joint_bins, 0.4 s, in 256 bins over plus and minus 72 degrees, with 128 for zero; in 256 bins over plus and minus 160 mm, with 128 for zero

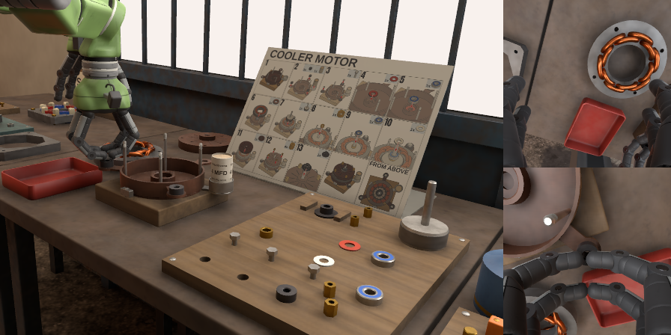R joints -49 36 23 28 33 -104 -88, 456 227 46, 0 0 -100, -98 18 0, 2, tips 18 -10 130, 18 7 129, -18 8 129, -18 -7 130. L joints 25 5 61 37 133 130 -133, 526 406 126, 0 0 -100, 48 -88 0, 126, tips 18 74 147, 18 -74 147, -18 -74 147, -18 74 147. Torso joints 737. Base. Camera 62 -554 307, 67 68 -30, 72 -69 6

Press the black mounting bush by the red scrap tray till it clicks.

128 132 122 126 125 134 125 7 128 128 128 128 129 128 128 129 128 128 128 128 128 129 127 128 128 128 128 255 128 128 128 128 128 128 128 128 128 128 128 128 128 128 128 128
